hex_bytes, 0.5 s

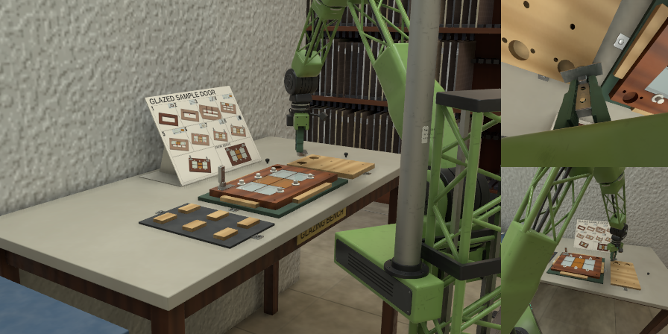R 168 447 1947, 0 100 0, 4 0 -100, 17. Base. Camera 497, 0 25 97, 100 0 0

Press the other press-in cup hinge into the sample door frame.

5E9A047FC7F780BC1DEEB800800800
